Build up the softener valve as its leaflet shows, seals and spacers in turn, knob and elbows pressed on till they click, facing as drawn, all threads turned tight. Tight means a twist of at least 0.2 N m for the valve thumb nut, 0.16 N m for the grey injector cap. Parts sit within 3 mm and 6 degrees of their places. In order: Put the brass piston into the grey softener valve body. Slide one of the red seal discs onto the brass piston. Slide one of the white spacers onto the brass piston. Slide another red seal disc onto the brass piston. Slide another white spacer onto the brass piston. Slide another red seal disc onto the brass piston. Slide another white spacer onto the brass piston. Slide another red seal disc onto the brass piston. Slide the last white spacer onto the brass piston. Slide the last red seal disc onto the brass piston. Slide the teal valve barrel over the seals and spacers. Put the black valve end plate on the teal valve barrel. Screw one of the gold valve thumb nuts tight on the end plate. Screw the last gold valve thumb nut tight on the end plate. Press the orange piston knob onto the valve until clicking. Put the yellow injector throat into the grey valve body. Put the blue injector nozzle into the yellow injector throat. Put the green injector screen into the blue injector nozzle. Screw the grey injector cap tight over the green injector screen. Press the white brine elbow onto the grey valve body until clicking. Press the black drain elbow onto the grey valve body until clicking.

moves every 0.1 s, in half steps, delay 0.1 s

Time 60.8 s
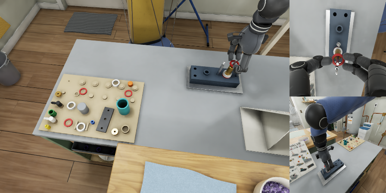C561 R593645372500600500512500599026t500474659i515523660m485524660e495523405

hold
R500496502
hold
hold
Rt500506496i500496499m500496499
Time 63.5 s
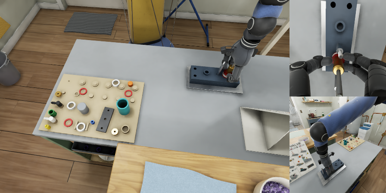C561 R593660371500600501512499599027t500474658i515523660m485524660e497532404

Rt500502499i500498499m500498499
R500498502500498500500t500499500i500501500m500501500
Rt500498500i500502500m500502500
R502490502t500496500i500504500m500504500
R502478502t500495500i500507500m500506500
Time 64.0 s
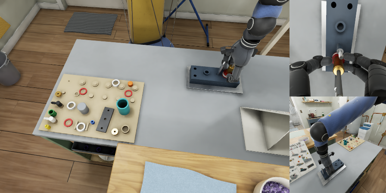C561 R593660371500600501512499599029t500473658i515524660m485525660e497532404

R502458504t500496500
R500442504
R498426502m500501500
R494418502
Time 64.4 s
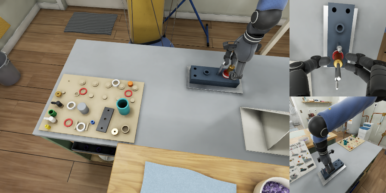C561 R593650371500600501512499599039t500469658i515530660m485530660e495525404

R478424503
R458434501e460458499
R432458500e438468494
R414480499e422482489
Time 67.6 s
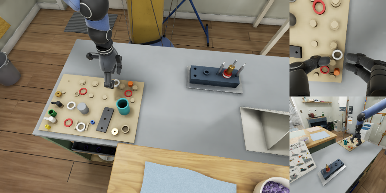C561 R462663367500600500512500599039t500469658i515530660m485531660e379530419

hold
hold
hold
R502496500
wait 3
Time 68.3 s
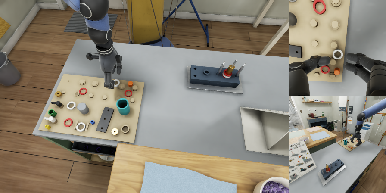C561 R462663366500600500512500599039t500469658i515530660m485531660e379530419

R500512502t500497500i500503500m500502500
R500528502
R502538500
R502542500e502540492
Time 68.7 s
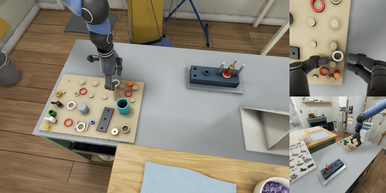C561 R462669366500600500512500599044t500466658i515533660m485532661e381533417

R500534502e496544496
R500522504e496536498
R502510504e500522498
R502500502m500501500
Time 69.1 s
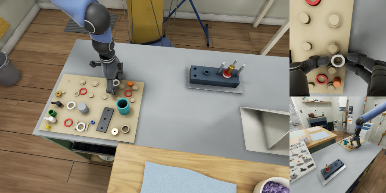C561 R462674366500600500512500599044t500466658i515533660m485532660e380539417

hold
hold
R502492502t500506501i500495500m500496501
R502486502
Rt500506500i500500499m500495500
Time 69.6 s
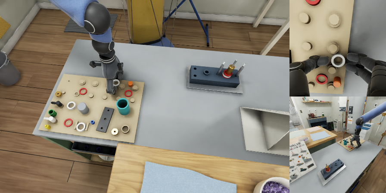C561 R462674366500600500512500599041t500468659i515532660m485531660e380539417

Rt500504500i500502500m500495500
Ri500503500m500495500
Rt500502500m500495500
Rt500502500m500495500
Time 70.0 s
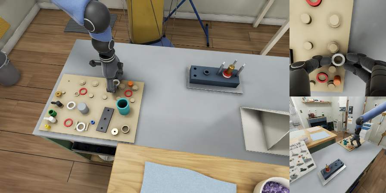C561 R462673366500600500512500599033t500473659i515532660m485525660e380539417

Rt500503500m500495500
Rt500498500m500499500
R500496502t500500499i500498500m500499499
R500492502t500502498i500496499m500498498
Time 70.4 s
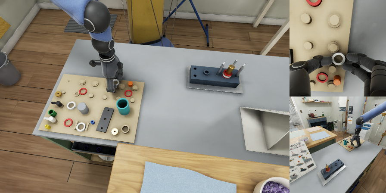C561 R462673366500600500512500599032t500473659i515533660m485523661e379539417

R502484502m500497498
R502468502m500498499
R504456504
R516444503m500499500
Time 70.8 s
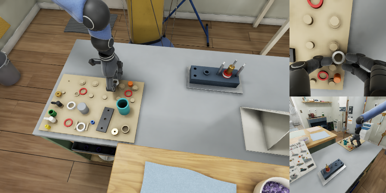C561 R462669366500600500512500599027t500476658i515529659m485520659e378536418

R530438503t500501500i500499500m500499500
R554442502t500503501i500496501m500497501e535468483
R576452504m500497501
R594460503t500503501i500496501m500496501
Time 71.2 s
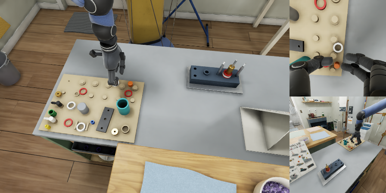C561 R471657366501600499512501599023t500477658i515527660m485519659e385530415

R600468505t500503500i500495500m500496500
R590476505t500503500i500495500m500495500
R550486504t500503500i500495500m500495500
Rt500503500i500495500m500495500
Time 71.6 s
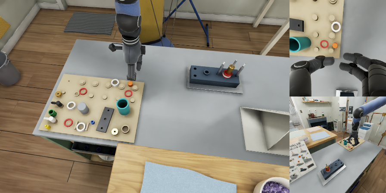C561 R491651367500600500512500599014t500481658i515522660m485514660e398528409

Rt500503500i500495500m500495500
R500496502500500500500t500504500i500495500m500495500
Rt500504500i500495500
Rt500504500i500495500
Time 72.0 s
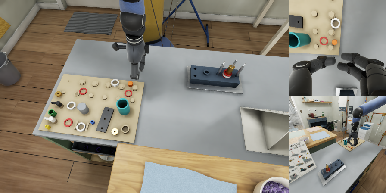C561 R491651367500600500512500599005t500485659i515516660m485508660e398528409

Rt500496500i500502500m500510500
R500490504t500486501i500512500m500519500
R496482502t500482500i500517500m500522500
R484478501
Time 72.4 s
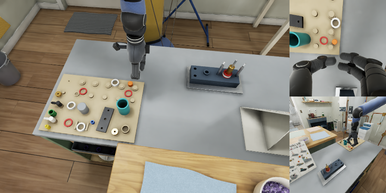C561 R491650367500600500512500599018t500478659i515520660m485519660e398527410

R468480501500498500500
R448492500
R430508498500496500500
R418520497500496500500e441512530
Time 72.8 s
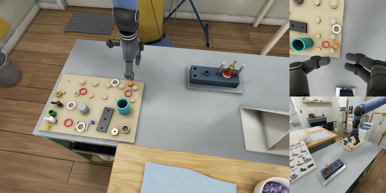C561 R481648366500600500511500599039t500468659i515530660m485530660e388528414

R416528497500496500500
R426532496
R440538498500498502500
R462540499
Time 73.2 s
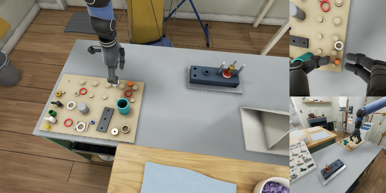C561 R464655365500600500508500600039t500468659i515530660m485530660e378532419

R478538501498498500500
R490526500
R496514502
R502504502
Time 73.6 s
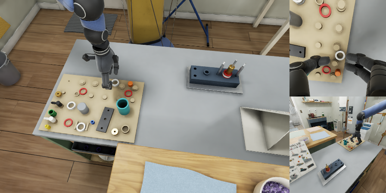C561 R459662364500600500507500600039t500468659i515530660m485530660e376535420

hold
hold
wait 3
R500498504
R498498504
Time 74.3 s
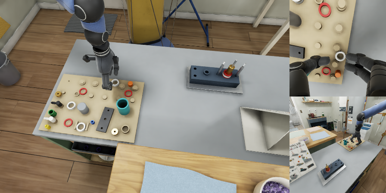C561 R460663364500600500507500600039t500468659i515530660m485530660e376536420

R498496502
hold
R500496502
hold
Rt500498500i500502500m500502500
R502484504t500497500i500503500m500503500e502492500
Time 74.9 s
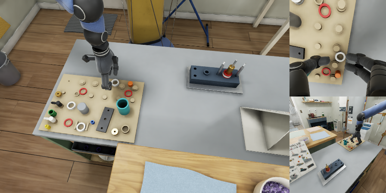C561 R459663364500600500507500600040t500468659i515530660m485530660e375536420

R502472504
R508484510
R515508516
R512530512
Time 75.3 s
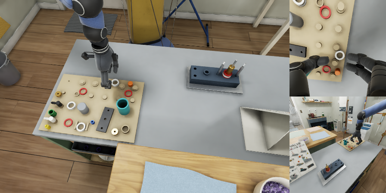C561 R460661366500600499507501600045t500465659i515533660m485533660e376534420

R506542506
R502546504
R502542502
R502532504e506516494
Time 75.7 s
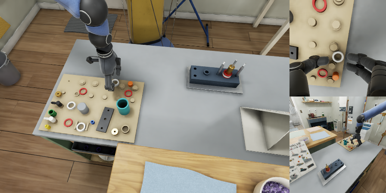C561 R461670367500600500507500600045t500465659i515533660m485533660e378539418

R502520504
R500508502
R500502502
hold
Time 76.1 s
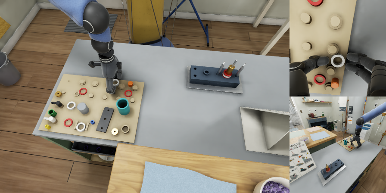C561 R461674367500600500507500600045t500466658i515533660m485533660e378540418

hold
R500492502t500501501i500496500m500497500
R500488502t500507501i500495500m500495500
R502490502t500503500i500495500m500495500
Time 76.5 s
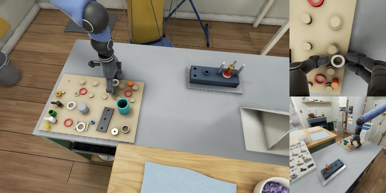C561 R461674366500600499507501600041t500467659i515531661m485531660e378540418

R502494504t500506500i500501500m500495500
Rm500495500
Rm500495500
Rt500503500m500495500
